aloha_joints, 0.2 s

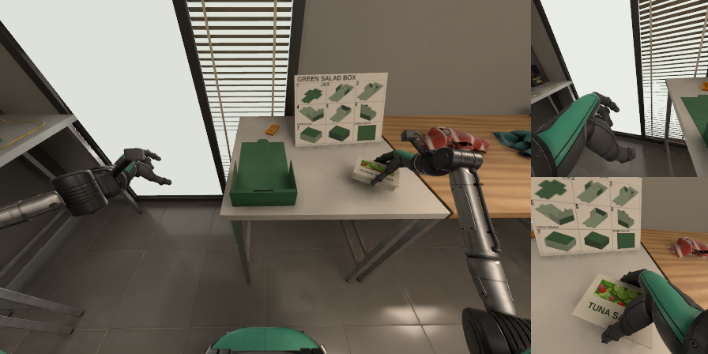R joints 21 30 11 96 36 -72 32, 575 -383 926, 23 41 -88, 88 -48 1, 96, tips 14 -7 124, 21 105 124, 4 101 126, -12 104 122, -29 113 96. L joints 21 87 -33 130 12 -48 115, 514 304 991, 53 -28 -80, -78 -53 -33, 51, tips 15 -1 124, 15 -92 126, 6 -44 74, -10 -41 66, -22 -39 60. Torso joints 279. Base. Head 0 39. Camera 125 -1 1337, 72 0 -70, 0 -100 0
[0.366, 1.515, -0.573, 2.265, 0.216, -0.836, 1.998, 0.53, 0.015, -0.001, 0.124, 0.015, -0.092, 0.126, 0.006, -0.044, 0.074, -0.010, -0.041, 0.066, -0.022, -0.039, 0.060, 0.362, 0.528, 0.191, 1.684, 0.626, -1.251, 0.553, 1.00, 0.014, -0.007, 0.124, 0.021, 0.105, 0.124, 0.004, 0.101, 0.126, -0.012, 0.104, 0.122, -0.029, 0.113, 0.096, 0.279, 0.000, 0.000, 0.000, -0.002, 0.680]

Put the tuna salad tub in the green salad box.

[0.371, 1.491, -0.563, 2.272, 0.228, -0.948, 2.054, 0.53, 0.015, -0.001, 0.124, 0.015, -0.091, 0.125, 0.006, -0.044, 0.074, -0.010, -0.041, 0.066, -0.021, -0.039, 0.060, 0.382, 0.517, 0.156, 1.752, 0.607, -1.310, 0.599, 0.84, 0.014, 0.018, 0.127, 0.021, 0.095, 0.126, 0.005, 0.088, 0.126, -0.012, 0.100, 0.123, -0.028, 0.111, 0.097, 0.279, 0.000, 0.000, 0.000, -0.001, 0.679]
